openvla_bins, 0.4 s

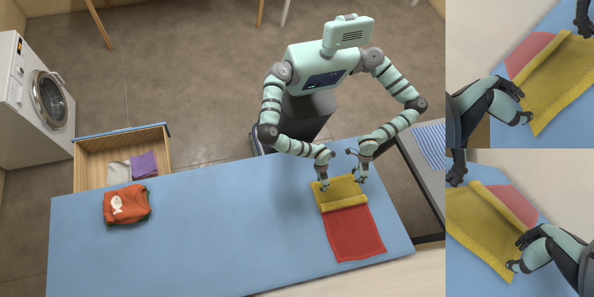R 496 179 1351, 6 42 91, 22 88 -42, 32, tips 12 17 105, 18 62 105, 4 61 106. L 677 143 1368, -7 44 89, -22 -88 42, 31, tips 13 -18 104, 18 -61 106, 3 -62 105. Base. Camera 2147, 0 -43 -90

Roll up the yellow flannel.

127 129 131 128 128 128 92 128 129 128 128 127 128 128 128 128 128 127 131 128 128 128 92 128 127 128 128 129 128 128 129 128 128 128 128
